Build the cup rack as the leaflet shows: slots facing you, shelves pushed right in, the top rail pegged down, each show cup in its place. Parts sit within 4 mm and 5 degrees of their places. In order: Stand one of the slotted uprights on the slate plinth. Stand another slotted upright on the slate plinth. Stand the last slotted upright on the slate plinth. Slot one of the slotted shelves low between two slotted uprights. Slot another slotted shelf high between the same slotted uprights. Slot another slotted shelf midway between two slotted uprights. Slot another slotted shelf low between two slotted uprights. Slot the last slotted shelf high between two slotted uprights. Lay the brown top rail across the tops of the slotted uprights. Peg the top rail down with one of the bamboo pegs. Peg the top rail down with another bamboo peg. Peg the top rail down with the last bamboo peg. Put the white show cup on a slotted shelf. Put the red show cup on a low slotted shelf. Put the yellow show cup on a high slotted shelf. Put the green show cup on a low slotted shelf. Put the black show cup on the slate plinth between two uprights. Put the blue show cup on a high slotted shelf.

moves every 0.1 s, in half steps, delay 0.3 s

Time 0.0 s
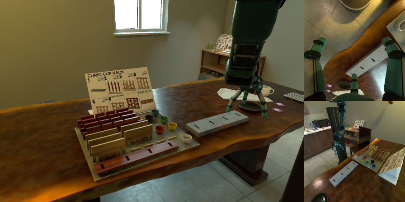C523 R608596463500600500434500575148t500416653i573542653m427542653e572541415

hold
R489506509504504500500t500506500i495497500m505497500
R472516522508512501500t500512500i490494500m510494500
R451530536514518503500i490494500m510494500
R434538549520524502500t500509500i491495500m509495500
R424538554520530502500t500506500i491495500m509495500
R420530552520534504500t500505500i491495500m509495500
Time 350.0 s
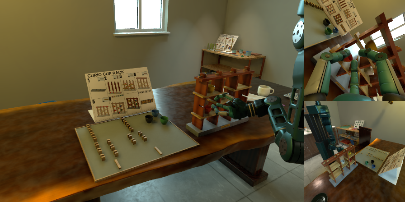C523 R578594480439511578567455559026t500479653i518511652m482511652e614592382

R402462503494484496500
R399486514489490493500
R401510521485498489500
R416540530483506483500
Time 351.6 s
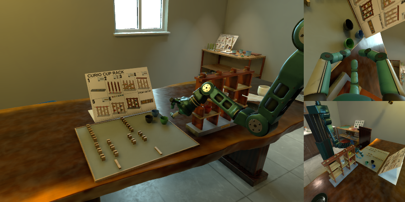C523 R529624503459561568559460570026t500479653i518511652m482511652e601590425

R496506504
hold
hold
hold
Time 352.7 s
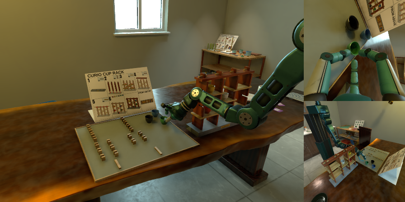C523 R524631507463564567561462570026t500479653i518511652m482511652e597588428

R495532510
R497528508
R498526506
R498516504
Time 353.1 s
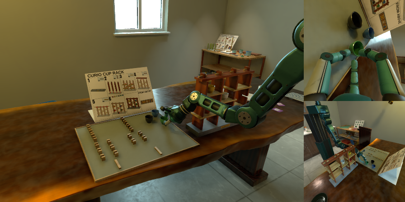C523 R524637508464564568561461569026t500479653i518511652m482511652e596587430

hold
Rt500499500
Rt500502500i498499500m502499500
Rt500505500i496498500m504498500
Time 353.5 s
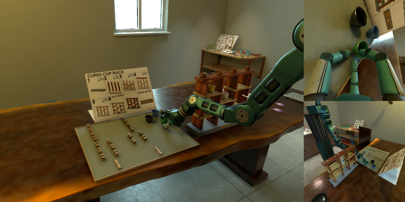C523 R523642510464564568561462569025t500480652i518511652m482511652e595586431

hold
Rt500505500i496498500m504498500
Rt500505500i496498500m504498500
Ri496498500m504498500
Rt500505500i496498500m504498500
Rt500505500i495497500m504497500
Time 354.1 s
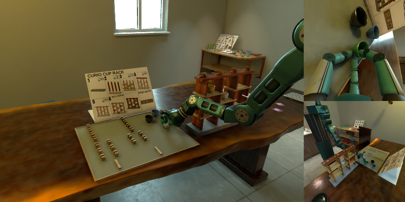C523 R523642510464564568561462569016t500485652i515509652m486508652e595586431

Rt500503500i499500500m504497500
Rt500499500m503499500
Rt500503498i495497497m504498497
Rt500504498i493496496
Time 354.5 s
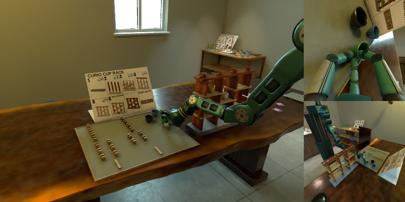C523 R523642510464564568561462569007t500490653i512507653m490506653e595586431

R500496500t500505498i493496497m504498497
R500482500i495497498
R500464498
R500446498i496498498
